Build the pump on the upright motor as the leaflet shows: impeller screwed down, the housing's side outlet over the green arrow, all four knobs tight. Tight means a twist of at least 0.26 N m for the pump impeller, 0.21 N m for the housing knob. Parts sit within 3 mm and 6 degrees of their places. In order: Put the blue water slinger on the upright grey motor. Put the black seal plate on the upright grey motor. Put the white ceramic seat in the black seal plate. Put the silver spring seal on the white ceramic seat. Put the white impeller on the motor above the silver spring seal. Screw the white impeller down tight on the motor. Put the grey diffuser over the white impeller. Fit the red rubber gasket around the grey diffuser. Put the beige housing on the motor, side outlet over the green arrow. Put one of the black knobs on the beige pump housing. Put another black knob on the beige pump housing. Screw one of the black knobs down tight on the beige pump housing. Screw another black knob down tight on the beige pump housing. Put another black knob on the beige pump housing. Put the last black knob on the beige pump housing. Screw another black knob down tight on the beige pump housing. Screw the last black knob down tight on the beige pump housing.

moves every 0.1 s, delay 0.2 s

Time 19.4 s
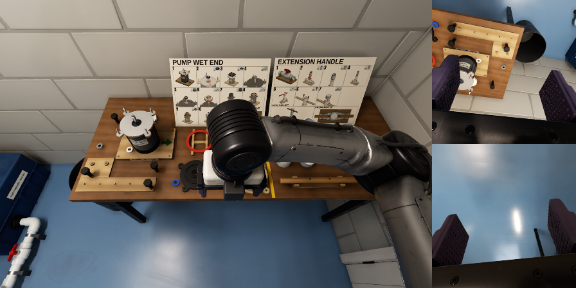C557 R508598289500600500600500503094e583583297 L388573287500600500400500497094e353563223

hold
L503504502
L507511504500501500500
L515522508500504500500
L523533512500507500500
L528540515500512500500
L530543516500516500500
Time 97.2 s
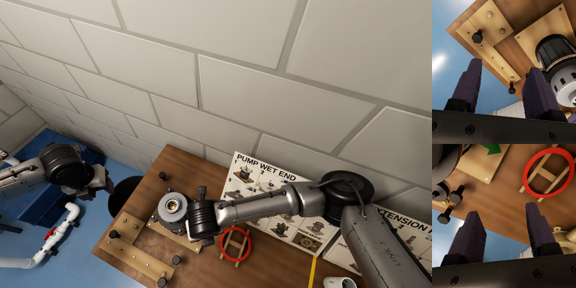C557 R495670278500600500594500535044e574611289 L414646303500600500595500532049e361576246

R528543481500465500500
R527544482500465500500e511505494
R524544483500470500500e507506494
R521544486500477500500e504511492
R515539490500486500500e502514491
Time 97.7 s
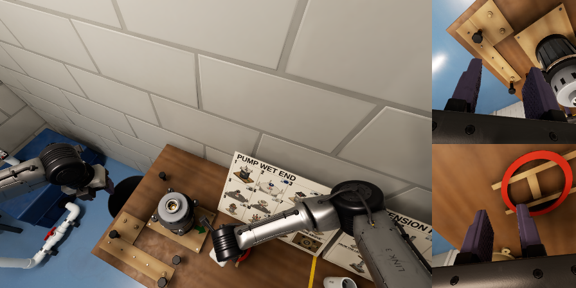C557 R510693268500600500555500583030e583615285 L414646303500600500595500532049e361576246

R508529494
R502516499500499500500
R500507500
hold
hold
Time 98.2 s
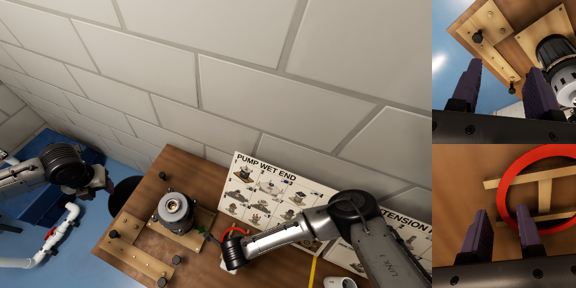C557 R515708265500600500540500592030e584621281 L414646303500600500595500532049e361576246

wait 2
R499506500
R499513500
R499516499
R500515499500500499470
R500509500
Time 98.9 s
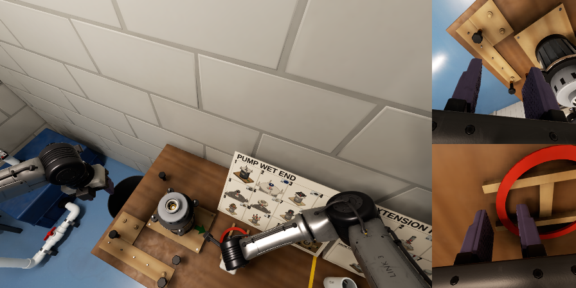C557 R515711265500600500540500592030e583622280 L414646303500600500595500532049e361576246

hold
hold
hold
hold
R500499500 L500500501
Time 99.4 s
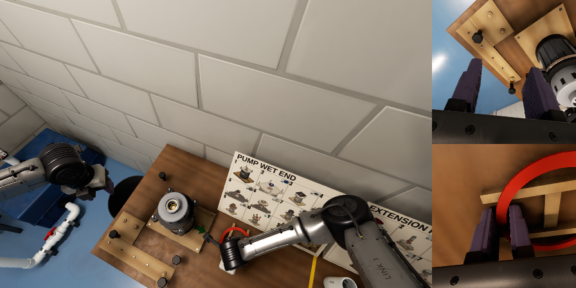C557 R515715265500600500540500592013e582624279 L414646303500600500595500532049e361576246

R500492500 L501500507499498499500
R500481500 L502501515498494497500
R497466502500499500500e504481512 L503502525494484491500
R493454504500497500500e502474517 L504502530490474486500
R489447506500495500500e498471519 L505501533486467483500
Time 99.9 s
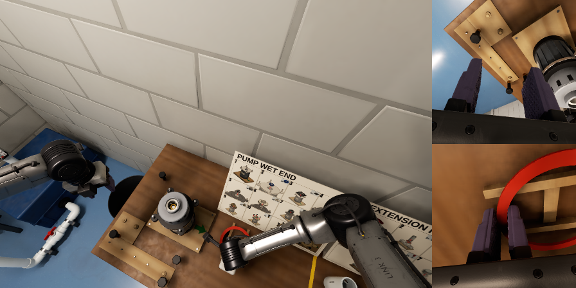C557 R515711264500600500540500592013e583623280 L414646306502600499593498536049e362576248

R487445506500494500500e495470519 L506502532482464482500
R485445506500493500500e492469519 L507503531479464483500
R483445507500493500500e489468518 L508504530476465484477
R480447508500493499500 L510505528473467486500
R477448510499493499500 L513509525470468487500
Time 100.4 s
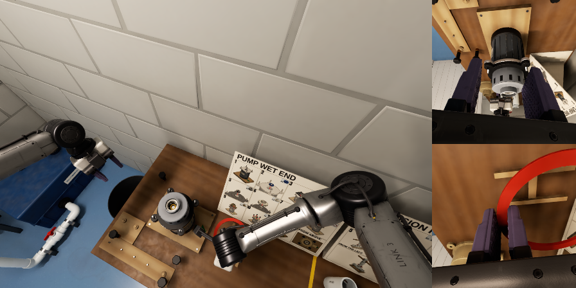C557 R509685267500600501532500595013e582608289 L417647322536592483557493582049e370581258

R472453512499493500500 L517513513468471488500
R466458514500493500500 L520517499465473489500
R459467516500493500500 L519517485463476490500e514524503
R453475518500493500500 L517514477461478491500e506528493
R449485521500493500500 L515511473460481492500e502534486
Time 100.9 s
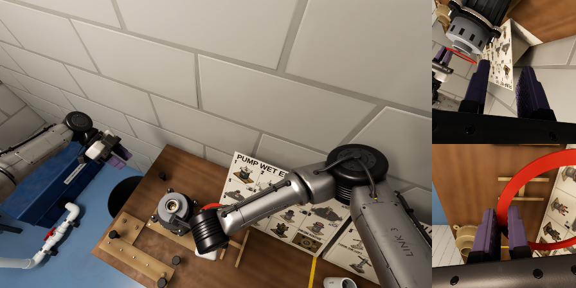C557 R496659272500600500520500598013e571593296 L425652331569565468509536593029e384593270

R449496521500494500500 L515510473458484492500e504538483
R453509520500495501500 L516510473457488492500e508538483
R460519517501497501500 L518509473457491493500e509538482
R476523510 L523508472461495494500e508535479
R491522503 L526508472468497495500e505531478
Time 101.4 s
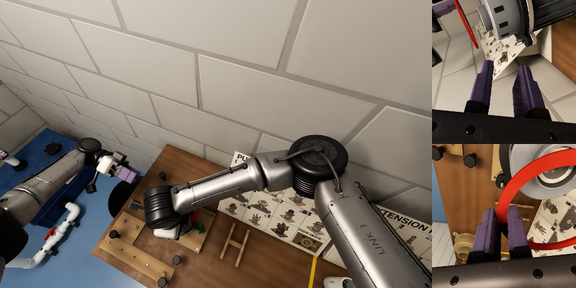C557 R471653282501600499509501600012e549589297 L433658319589525461495590544026e387610264

R500514501 L525505479481499497500e503522482
R501506500 L520502488e501512488
L510499496
hold
R501500500
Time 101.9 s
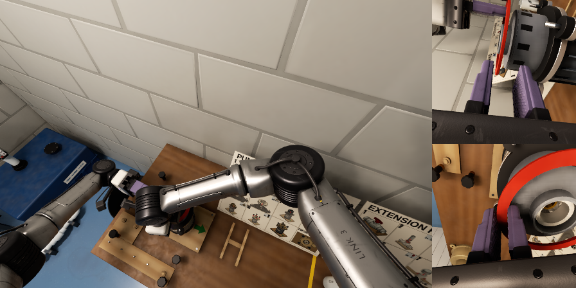C557 R464662285500600500508500600013e542594295 L445662307592499460501600500026e389624255

hold
L500500500
R500502500 L504500498
R501504499 L509501496
L513501494
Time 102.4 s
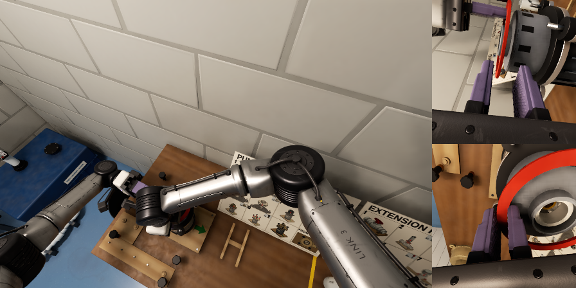C557 R465662285500600500508500600013e543594295 L446662307592500460500600500026e389624254

L514501493e502509492
R500500500 L513500494
L511500494
L507500497
hold
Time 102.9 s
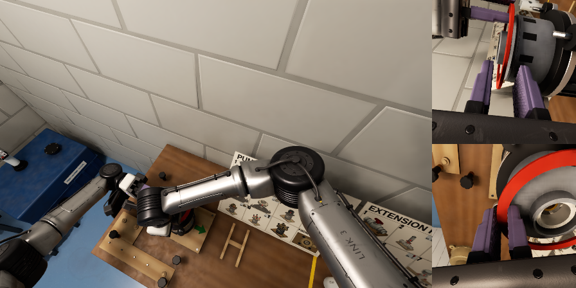C557 R465663285500600500508500600013e543595295 L452662304592500460500600500026e390627252

hold
L500500500500500500474
hold
hold
hold
hold
